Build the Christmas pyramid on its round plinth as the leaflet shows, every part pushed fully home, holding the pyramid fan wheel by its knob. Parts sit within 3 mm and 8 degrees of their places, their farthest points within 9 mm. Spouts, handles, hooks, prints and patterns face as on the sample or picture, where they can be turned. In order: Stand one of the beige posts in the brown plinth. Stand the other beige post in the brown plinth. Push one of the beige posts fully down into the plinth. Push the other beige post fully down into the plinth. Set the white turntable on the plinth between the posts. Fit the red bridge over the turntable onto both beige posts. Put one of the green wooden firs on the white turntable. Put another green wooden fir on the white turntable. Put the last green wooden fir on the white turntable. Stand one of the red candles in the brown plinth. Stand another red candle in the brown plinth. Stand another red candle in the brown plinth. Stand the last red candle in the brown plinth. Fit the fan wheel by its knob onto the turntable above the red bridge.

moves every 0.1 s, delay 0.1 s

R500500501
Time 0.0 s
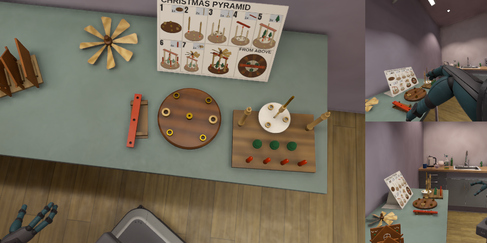C574 R402730258521548585591459501081t513490603i518589604m503590605e403744150

R500498501
R500493501e500493500
R500485502e500484500
R501476502e500476500
R501470502e500472501
R500469501e500472501
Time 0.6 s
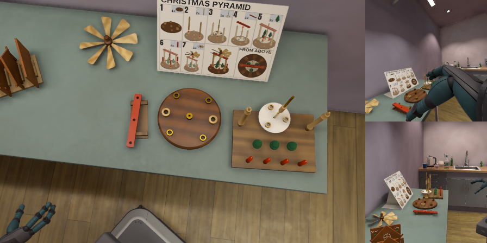C574 R402722258521547585591459501081t513490603i518589604m503590605e403737150

R500470501e500473501
R500474502e500475500
R500475502e500475500
R500476502e500475500
R500476501e500475500
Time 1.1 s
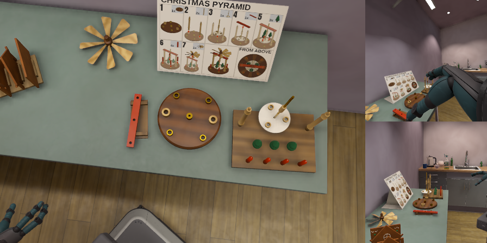C574 R402711258521547585591459501081t513490603i518589604m503590605e403726150

R500475501e500475500
R500474501e500475500
R500474502e500475500
R500477502e500476500
R500482502e500478499
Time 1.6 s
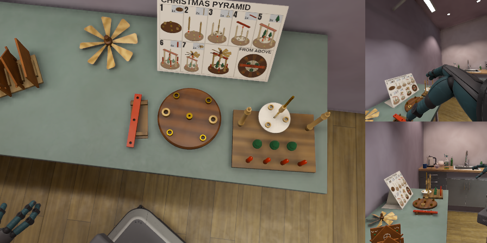C574 R402701258521547585591459501081t513490603i518589604m503590605e403715150

Re500486498
hold
hold
hold
hold
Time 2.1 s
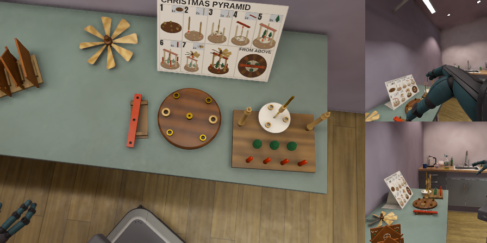C574 R402697258521547585591459501081t513490603i518589604m503590605e403712150

Ri499500500m500496500
Ri498500500m500476497
Ri496500500m501455480
Ri496500500m501455466
Rm501472462
hold
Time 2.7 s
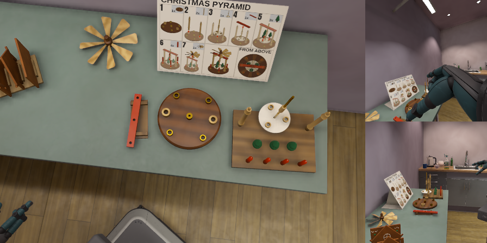C574 R402697258521547585591459501062t513490603i514588604m504539574e403712150

hold
Rm500499496
hold
B497495500
B491485500
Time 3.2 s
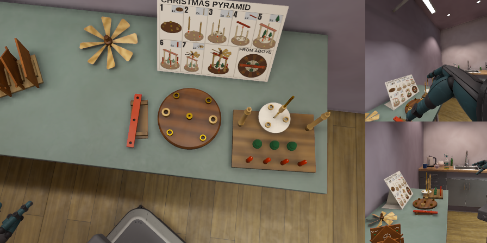C574 R402697258521547585591458501060t513489603i513588604m505537563e404712150

B483473500
B477463500
B472455500
B468449499
B466446499
